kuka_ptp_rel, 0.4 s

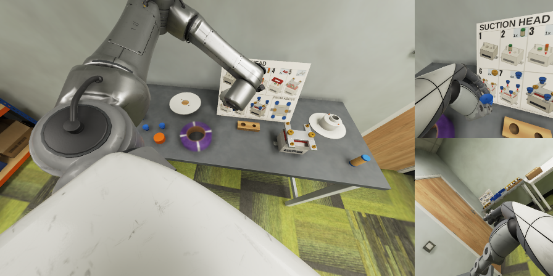R joints 164 91 113 140 -61 -89 -116, 378 -479 326, 94 30 -17, 31 -95 6, 104, tips 9 -10 133, 25 112 135, 7 113 135, -11 113 131. L joints 92 59 -103 119 -129 86 -19, 580 246 144, 36 -14 -92, -40 -92 -2, 17, tips 16 -35 134, 25 -69 135, 6 -66 135, -11 -47 60. Torso joints 784. Base. Head 38 57. Camera 110 42 620, 43 34 -84, 62 -79 0

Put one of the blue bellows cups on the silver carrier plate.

L: PTP_REL {A1 2.46, A2 -11.03, A3 2.70, A4 -6.12, A5 2.45, A6 0.34, A7 -2.77}
L: GRIP(1.6)
L: SET_thumb({thumb_x -1.0, thumb_y 0.0, thumb_z 0.0})
